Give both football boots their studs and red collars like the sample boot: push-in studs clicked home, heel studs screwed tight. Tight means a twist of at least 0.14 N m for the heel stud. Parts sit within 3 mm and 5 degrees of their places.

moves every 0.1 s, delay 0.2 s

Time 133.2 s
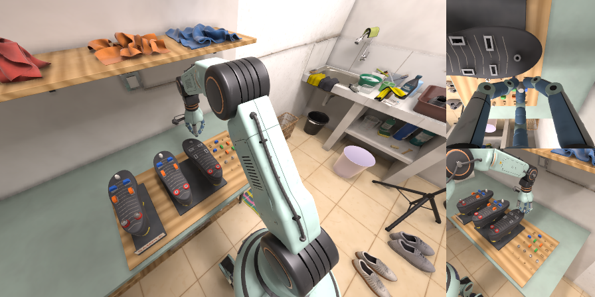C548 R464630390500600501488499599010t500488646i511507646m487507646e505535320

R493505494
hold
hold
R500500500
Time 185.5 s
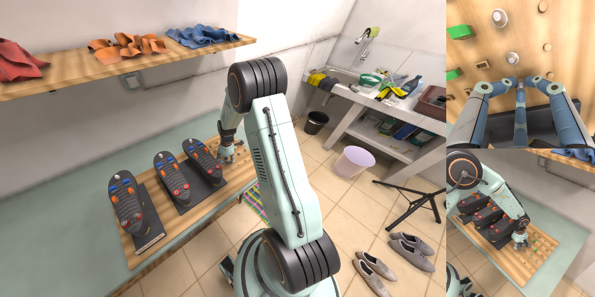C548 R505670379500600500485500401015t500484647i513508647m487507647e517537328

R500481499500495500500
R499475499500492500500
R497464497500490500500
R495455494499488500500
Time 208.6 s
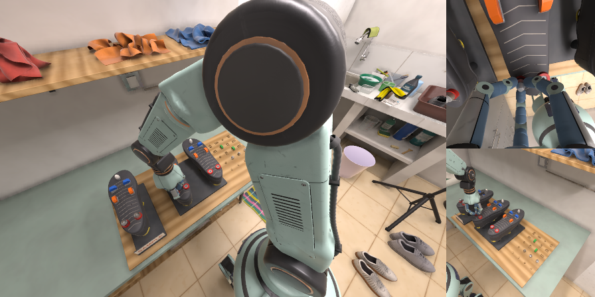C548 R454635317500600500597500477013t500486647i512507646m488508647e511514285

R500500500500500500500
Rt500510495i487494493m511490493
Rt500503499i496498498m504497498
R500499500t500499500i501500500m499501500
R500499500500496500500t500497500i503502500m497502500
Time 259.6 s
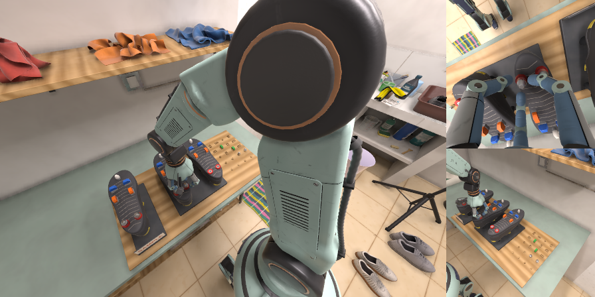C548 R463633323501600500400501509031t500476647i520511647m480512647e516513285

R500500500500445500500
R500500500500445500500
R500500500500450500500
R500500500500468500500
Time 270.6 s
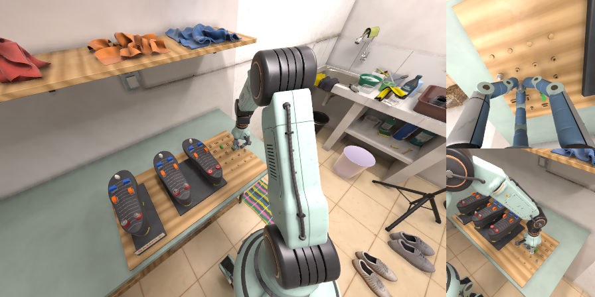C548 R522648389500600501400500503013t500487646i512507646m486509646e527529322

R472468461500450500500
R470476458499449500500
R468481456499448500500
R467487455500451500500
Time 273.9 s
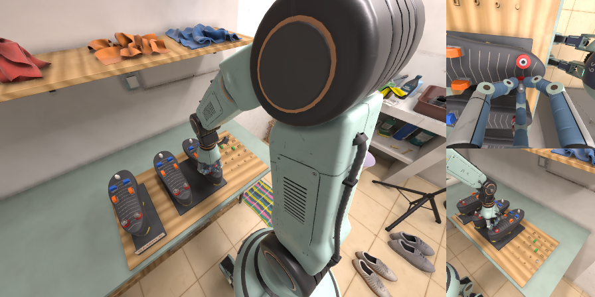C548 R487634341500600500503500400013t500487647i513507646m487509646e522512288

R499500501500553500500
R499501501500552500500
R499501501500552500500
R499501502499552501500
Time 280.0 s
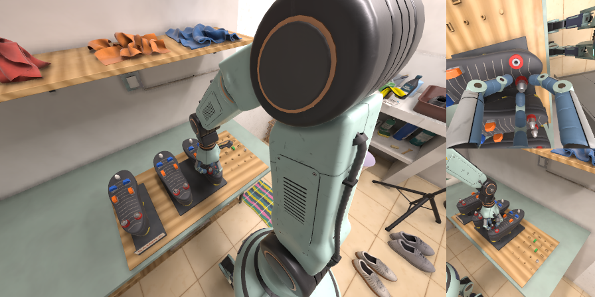C548 R487634341500600500511500401032t500476647i521512646m479512646e522512288

hold
hold
Rt500502500i500499500
Rt500505500i496497500m504498500
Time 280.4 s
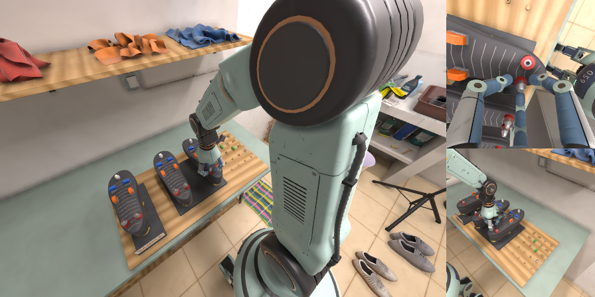C548 R487634341500600500538500408032t500476647i521512646m479512646e522512288

Rt500505500
Rt500505500i496498500
Rt500505500i496498500m504498500
Rt500505500i496498500m504498500
Rt500505500i496498500m504498500
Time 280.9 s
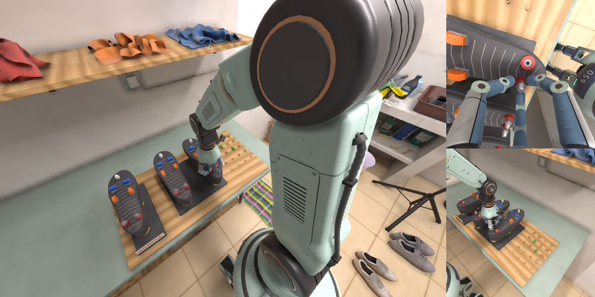C548 R487634341500600500538500407022t500482647i517510646m483510646e522512288

Rt500505500i496498500m500501500
Rt500501500i496497500m499501500
R500500500t500504497i495497497m506496497
Rt500508495i490494494m513492494
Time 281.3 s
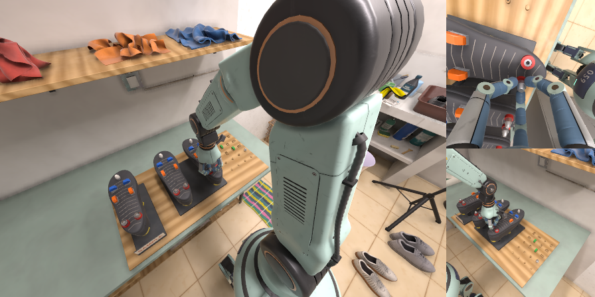C548 R487634341500600500538500407015t500486647i513507647m485509647e522512288

Rt500510495i489494493m514492493
hold
Rt500509496m512493494
hold
Ri489495494
hold
R500499500500513500500
R500499500500534500500
R500500500500547500500
R500500500500551500500i487495493m512492493
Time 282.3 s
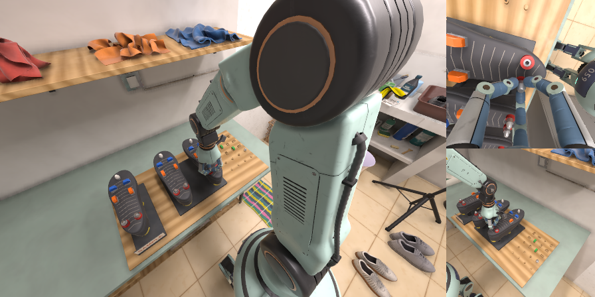C548 R487634341500600500523500403013t500487646i513507646m486509646e522512288

R500499500500551500500t500510495i485494492m513491492
R499499500500551500500t500511494i483494491m515490491
R499500500500551500500t500512494i483493490m515489491
R499500501500550500500
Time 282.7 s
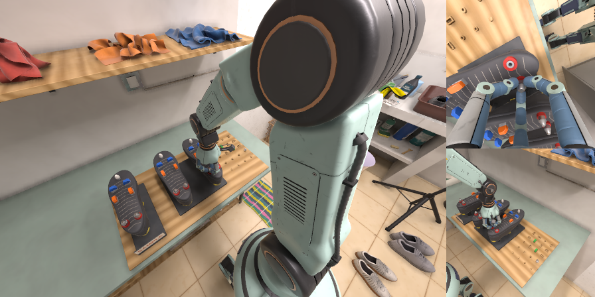C548 R487634341500600500448500414013t500487646i513507646m486509646e522512288

R499499501500551500500i482494490
R499499501500551500500
R499500502500551500500
R499500502500551500500
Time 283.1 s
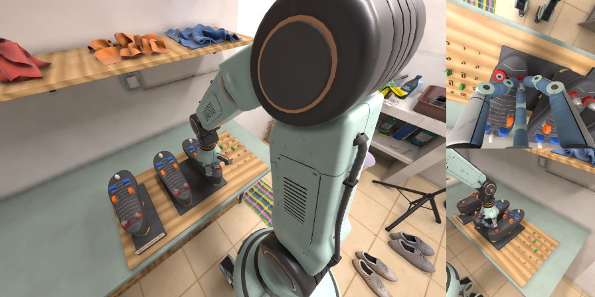C548 R487634341500600500403500476013t500487646i514506646m487508646e522512288

R499499502500551500500
R499499502500551500500
R499500502500551500500
R500500503500551500500
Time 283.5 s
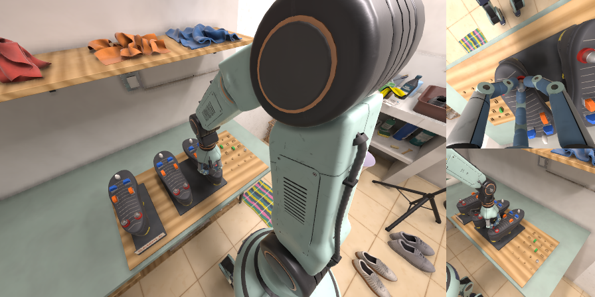C548 R487634341501600500414501551013t500487646i514506646m487508646e522512289

R500499503500552500500i482495490m513489492
R500499503501552500500
R500500502501551500500
R501500502500551500500
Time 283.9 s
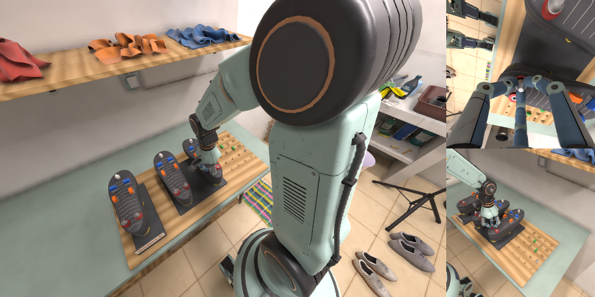C548 R486634341500600499475501597013t500486647i513506646m487507646e522512289

R501500502500551500500
R501500502500551500500
R501500502500551500500
R501500501500552500500
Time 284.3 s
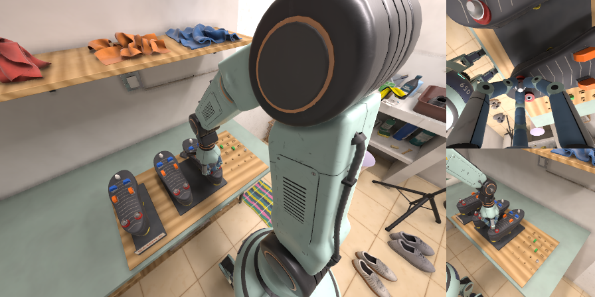C548 R486634341500600500550500587013t500486647i512507646m486507646e522512289

R501500501501550500500i485494492m515491492
R501500501500551500500
R501500501500551500500
R501500501500552499500t500514493i486492492m515491491
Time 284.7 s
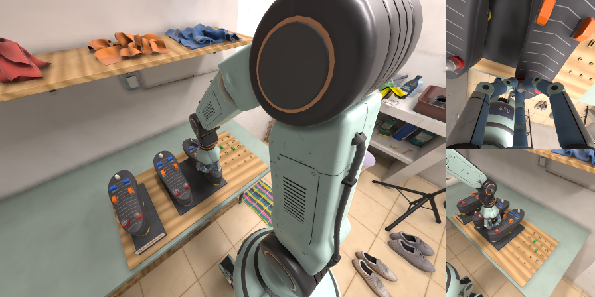C548 R486634341500600500596500526013t500486647i511508645m486507646e522512289

R501500500500551499500
R501500500500550500500
R500500500500537500500
R500500500500516500500
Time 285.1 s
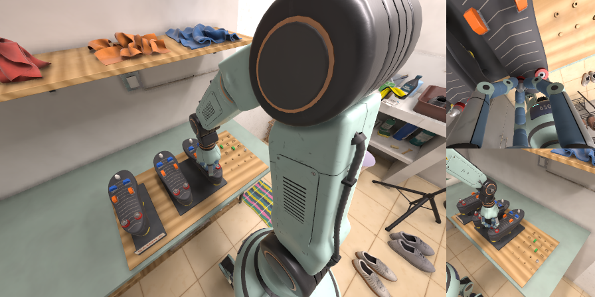C548 R486634341500600500587500450013t500486647i512508646m486507646e522512288

hold
Rt500509495i491494495m510493494
hold
Rt500504498i496497498m505497498
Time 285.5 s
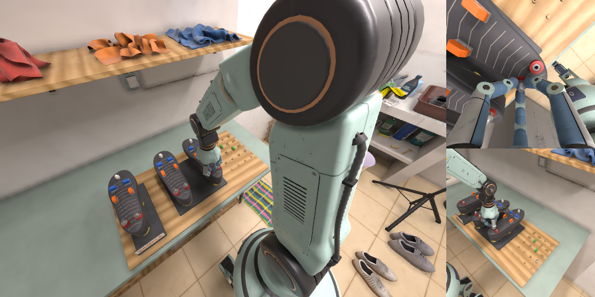C548 R486634341500600500572500431013t500486646i512508646m486507646e522512288

R500499501t500500501i499500500m501500500
R500499501500497500500t500498500i502501500m498501500
R501500501500493500500t500496500i503502500m497502500
R501500501500478500500t500490499i508504499m493504499
R500500500500458500500i507503500m493505499
R500500500500446500500t500495500m496503500
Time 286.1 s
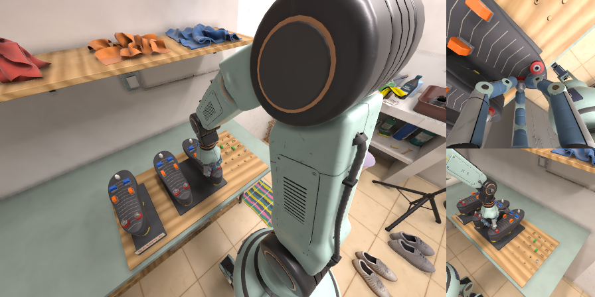C548 R487634341500600500579500439020t500483647i514509646m483509647e522512289

R500500500501442500500m500501500
R500500500501442500500
R500500499500442500500
R500500500500443500500
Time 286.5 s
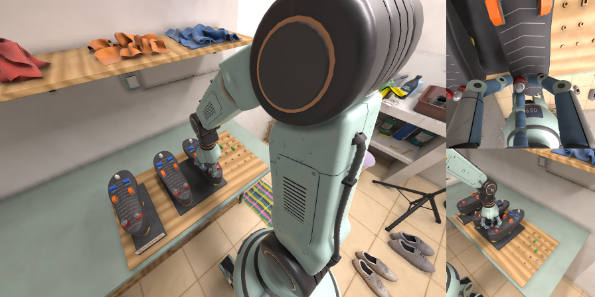C548 R487634341500600500599500516033t500476647i520512646m478513646e522512288

R500500500500442500500
R500500500500441500500
R500500500500441500500
R500500500500442500500
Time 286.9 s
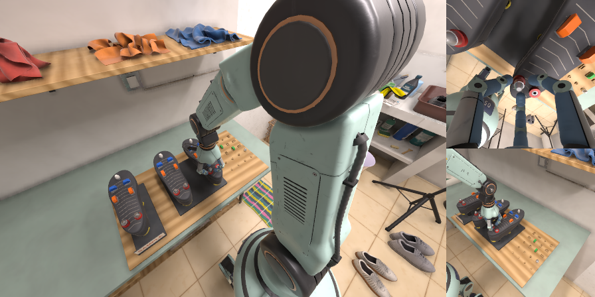C548 R487634341500600500550500586032t500476647i520512646m479512646e522512288

R500500500500442500500
R500500500500442500500
R500500500500443500500
R500500500500442499500
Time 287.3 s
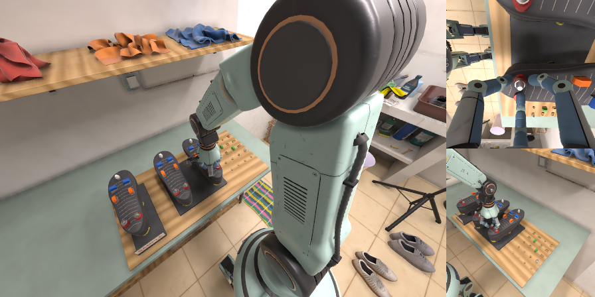C548 R487634341500600500464500593032t500476647i520512646m479512646e522512288

R500500500500441499500
R500500500500442500500
R500500500500442500500
R500500500500442500500
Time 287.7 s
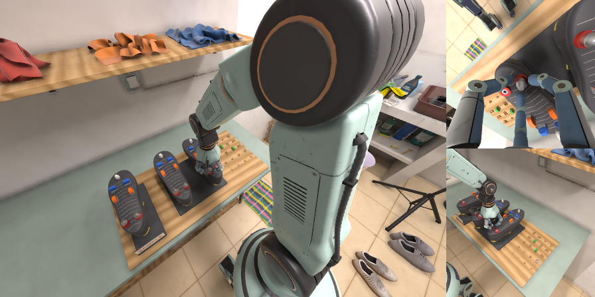C548 R487634341501600500405500531032t500476647i520512646m479512646e522512288

R500500500500443500500
R500500500500442500500
R500500500500441500500
R500500500500442500500
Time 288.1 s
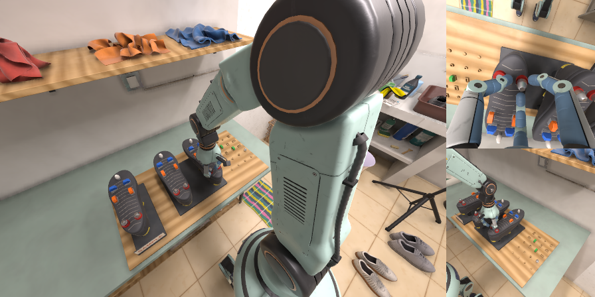C548 R487634341500600500416500446032t500476647i520512646m479512646e522512288

R500500500500442500500
R500500500500442500500
R500500500500442500500
R500500500500458500500
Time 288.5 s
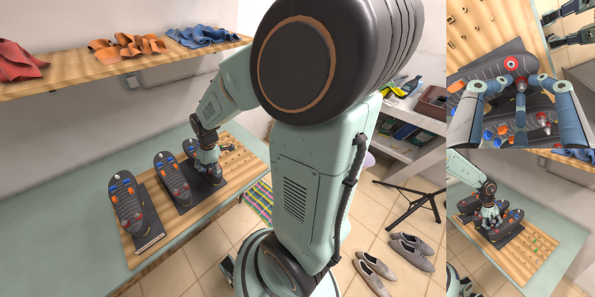C548 R487634341500600500489500401032t500476647i520512646m479512646e522512288

R500500500500481500500
hold
hold
Rt500505500i497498500m504498500
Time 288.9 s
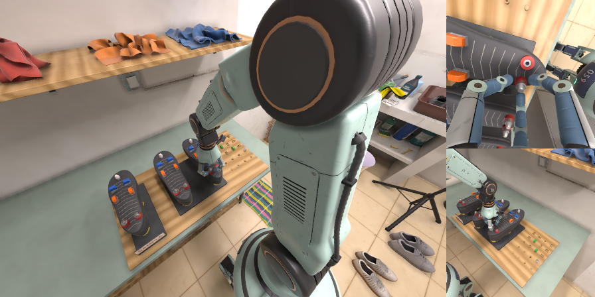C548 R487634341501600500538500408032t500476647i520512646m479512646e522512289

hold
Rt500505500i497498500m504498500
Rt500505500i497498500m504497500
Rt500505500i497498500m504497500
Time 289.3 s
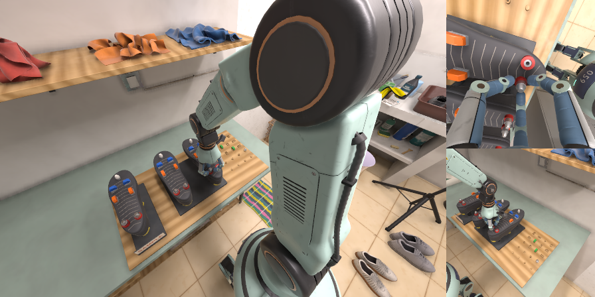C548 R487634341500600500538500407024t500481647i518510646m482511646e522512289

Rt500505500i497498500m504497500
Rt500505500i496498501m499500500
Rt500501500
Ri496498500
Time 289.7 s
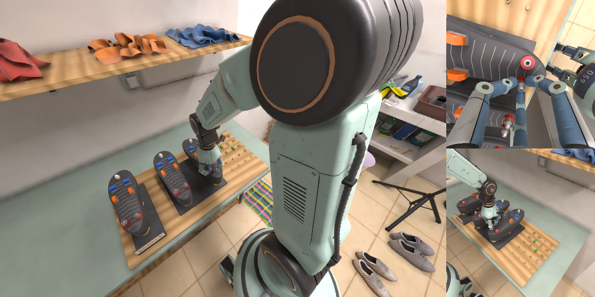C548 R487634341500600500538500407017t500486647i515508646m484509647e522512289

Rt500502499i498499499m502499499
Rt500508497i493496496m508495497
Rt500510496i491495495m511494495
Rt500510495i489494494m512493494
Rt500510495i489494494
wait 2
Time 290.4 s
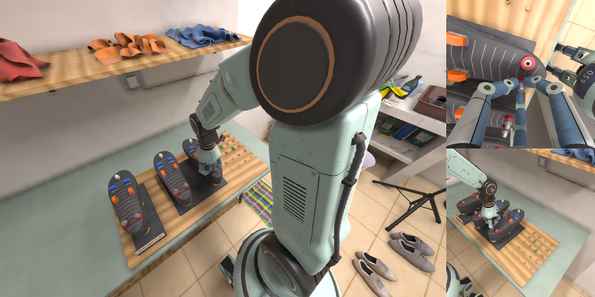C548 R487634341500600500538500407013t500488647i512507646m485509646e522512289

R500500499500505500500
R500500499500524500500
R500500499500542500500t500510495i488494493m512492494
R500500500500550500500t500511494i486493492m513491493
R499500500500552500500t500513494i484493491m514490492
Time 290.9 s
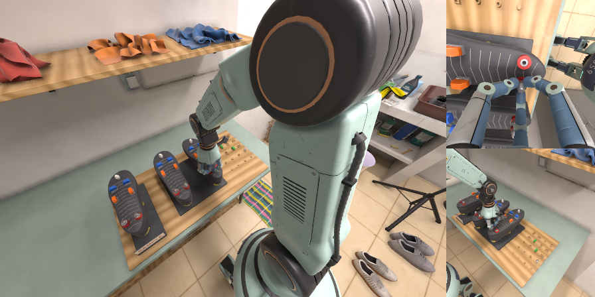C548 R487634341500600500505500400013t500488647i513506646m485509646e522512288

R499500500500551500500t500513493i483492490m515489491
R499500500500552500500i483493490
R499500501500551500500
R498500501500550500500
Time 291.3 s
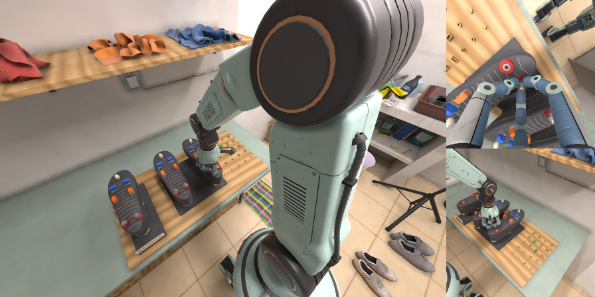C548 R487634341500600500432500427012t500488646i513506646m486509646e522512288

R498500501500551500500
R498500502500552500500
R499500502501550500500i482494490m513489491
R499500502501551500500
